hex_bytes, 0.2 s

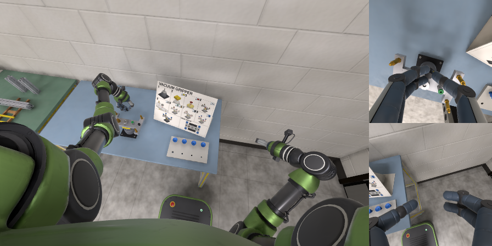R 397 637 276, 23 80 56, 93 -1 -37, 44, tips 0 -31 129, 12 30 131, -12 30 131. L -381 790 593, -5 100 -1, 100 5 -1, 4, tips 0 11 144, 12 -10 146, -12 -11 146. Base. Camera 969, 0 85 52, 100 0 0

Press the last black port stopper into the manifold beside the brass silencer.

7FF7FC7FD800800800A748008008008008008008008008007A55FC7FA7F77D84AFFFF800800800800800800800800800800800800
